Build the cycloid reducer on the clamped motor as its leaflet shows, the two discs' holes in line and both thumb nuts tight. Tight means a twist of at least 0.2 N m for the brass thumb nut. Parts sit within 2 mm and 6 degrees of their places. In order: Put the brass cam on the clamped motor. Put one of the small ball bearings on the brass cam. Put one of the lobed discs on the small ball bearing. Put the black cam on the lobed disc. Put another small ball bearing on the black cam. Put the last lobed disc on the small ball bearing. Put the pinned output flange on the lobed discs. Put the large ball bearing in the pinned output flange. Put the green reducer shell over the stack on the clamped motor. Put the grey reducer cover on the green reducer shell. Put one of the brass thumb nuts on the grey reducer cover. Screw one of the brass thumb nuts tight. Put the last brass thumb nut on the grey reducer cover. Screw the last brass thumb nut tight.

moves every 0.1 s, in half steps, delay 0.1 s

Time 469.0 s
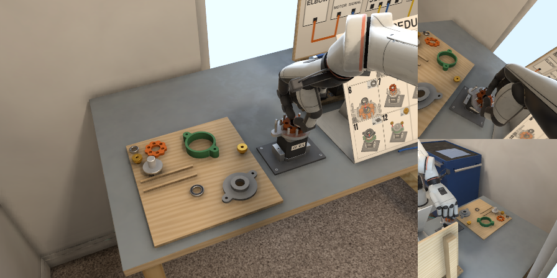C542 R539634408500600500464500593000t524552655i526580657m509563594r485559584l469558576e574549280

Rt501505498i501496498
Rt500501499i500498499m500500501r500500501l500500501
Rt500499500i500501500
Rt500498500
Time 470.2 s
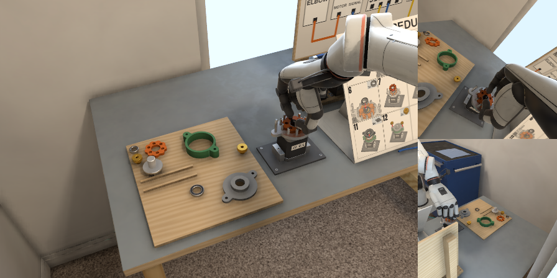C542 R539634408500600500464500593009t524544654i525588657m509562601r486559586l469556580e574549280

Rm500500502r500500503l501500503
Rt500500501m500500502r500500503l501500502
Rr500500503l501500502
Rt500501501l501499501
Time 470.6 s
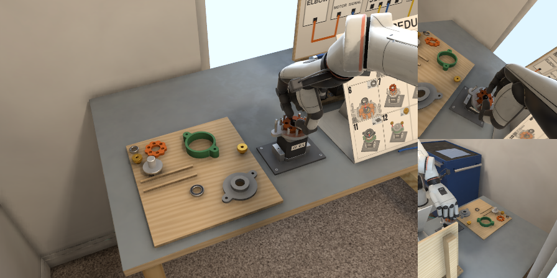C542 R539634408500600500464500593009t524544654i525588657m509562605r486559591l469556584e574549280

R499502502r500499502
hold
Rr500499502
hold
Rt499505500i500495500
hold
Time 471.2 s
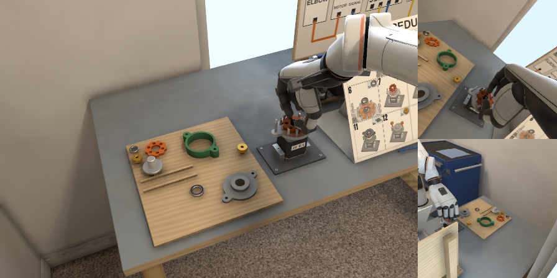C542 R539635409500600500464500593008t525545655i525587657m509561605r486557594l470555585e574548280

Ri501495500
Rt500503500i501495500
Rt500503500i501495500
Rt500503500i500495500
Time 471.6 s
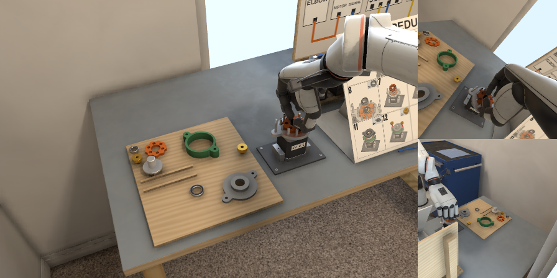C542 R539635409500600500464500593000t524550655i526581657m509561605r486557594l470555585e574549280

Rt500500499i500499499
Rt500502498i500497498m500500497r500500497l500501498
R500502500500506500500t501503498m500499495r500500496l501500496
R500500500500518500500r500500496l501500496
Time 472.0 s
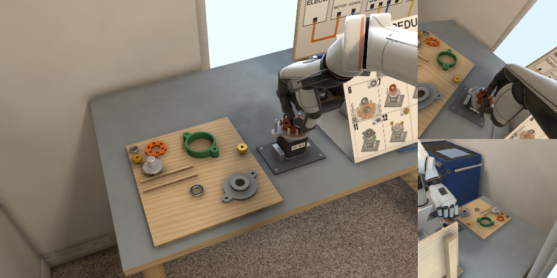C542 R539635409500600500465500594000t524551654i526579656m509561602r486557591l470556583e574549280

R501500498500518500500t500503499m500500495r500500496l501501496
Rr500501496l500501497
R500500500500502500500t500501500i500499500m500500499r500500499l500500499
Rt501500500i500499500m500500503r500500503l500499502
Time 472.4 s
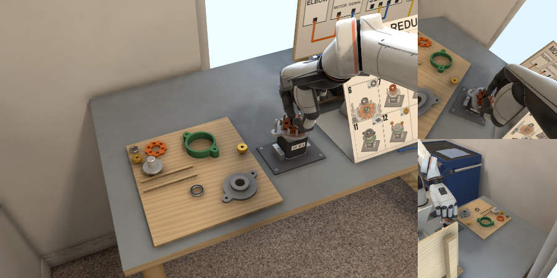C542 R539635409500600500473500596000t524551655i526579656m509561598r486557587l470556579e575549279

Rt500499500i500501500r500500503
Rt500498500i500502500m500500502r500500502
Rt500497500i500503500
Rt500496500i499504500
Rt501494500i499508500m500500502r500500501l500500502
